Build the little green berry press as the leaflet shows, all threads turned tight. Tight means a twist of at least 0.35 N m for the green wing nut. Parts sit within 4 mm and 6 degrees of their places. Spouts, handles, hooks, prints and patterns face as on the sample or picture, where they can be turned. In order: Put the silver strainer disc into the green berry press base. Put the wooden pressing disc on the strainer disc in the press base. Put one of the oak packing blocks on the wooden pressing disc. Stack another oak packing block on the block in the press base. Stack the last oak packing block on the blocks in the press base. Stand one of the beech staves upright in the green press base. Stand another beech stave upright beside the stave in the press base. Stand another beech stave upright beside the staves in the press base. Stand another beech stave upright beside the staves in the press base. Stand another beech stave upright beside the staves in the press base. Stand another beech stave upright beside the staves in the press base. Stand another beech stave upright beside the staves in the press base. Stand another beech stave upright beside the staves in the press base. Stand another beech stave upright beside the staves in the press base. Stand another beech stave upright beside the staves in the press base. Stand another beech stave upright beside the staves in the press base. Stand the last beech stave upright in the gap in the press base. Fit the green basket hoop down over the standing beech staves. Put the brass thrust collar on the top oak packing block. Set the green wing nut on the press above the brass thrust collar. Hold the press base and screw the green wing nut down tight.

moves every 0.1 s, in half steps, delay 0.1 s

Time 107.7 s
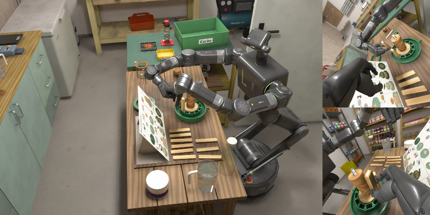C541 R516779603580560506508500400009t515530624i515563625m507545563r490542556l478542551e537752669 L509747550487599496524499403016t515475624i515431625m507457574r490460566l478461560e584735516

R505518480
R505508487500500500500
hold
hold
hold
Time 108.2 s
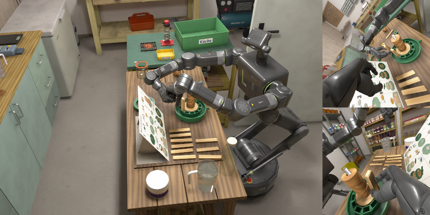C541 R516783600581558506508500400009t515530624i515563625m507545563r490542556l478542551e537755664 L509747550487599496524500403016t515475624i515431625m507457574r490460566l478461560e584735516

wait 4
R504496499
hold
hold
hold
R502500501
R502504501
R503508499499500502500
R503508499
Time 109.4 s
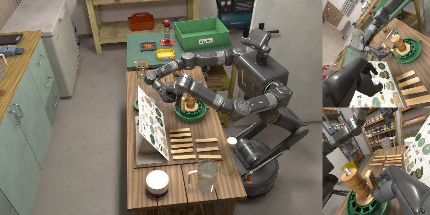C541 R516783600581558506508500400009t515530624i515563625m507545563r490542556l478542551e537755664 L509747550487599496524500403016t515475624i515431625m507457574r490460566l478461560e584735516

R502508501
R502510501
R504508501
R504504501
Rt501513496i503485495r500501500
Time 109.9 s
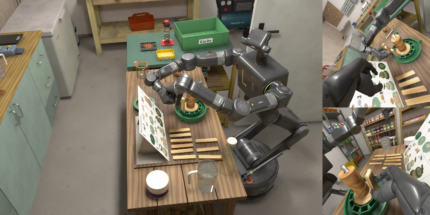C541 R516786599581558506508500400009t515530624i515563625m507545563r490542556l478542551e537757664 L509747550487599496524500403016t515475624i515431625m507457574r490460566l478461560e584735516

hold
hold
hold
hold
R504500499499500502500
R504504499499500504500
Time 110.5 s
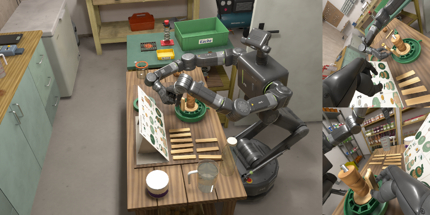C541 R516786600581558506508500400009t515530624i516563625m507545563r490543556l478542551e537757664 L509747550487599496524500403016t515475624i515431625m507457574r490460566l478461560e584735516

R506510500500500506500e501496504
R508514501499500508500e500496511
R510516501499500508500
R508518501499500508500
R506514500499500508500
